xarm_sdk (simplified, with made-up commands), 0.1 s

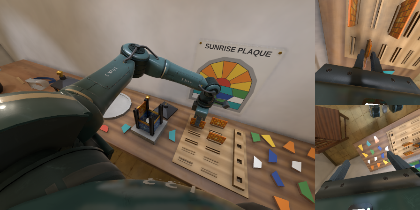R 373 -303 393, 0 0 -100, 0 100 0, 110. L 526 141 46, 0 0 -100, -97 -22 0, 20. Base. Head 39 42. Camera 94 52 519, 57 46 -67, 63 -78 0
right.set_servo_cartesian([372.6, -303.4, 393.1, 180.0, 0.0, -180.0])
right.set_gripper_position(850)
left.set_servo_cartesian([525.9, 141.4, 46.0, 179.9, 0.3, -77.1])
left.set_gripper_position(152)
base.move(0.0, 0.0, 0.0)
head.move(39.1, 42.5)

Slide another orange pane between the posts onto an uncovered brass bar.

left.set_servo_cartesian([526.1, 141.6, 45.2, 179.9, 0.3, -77.1])
left.set_gripper_position(0)
base.move(0.0, -0.2, 0.0)
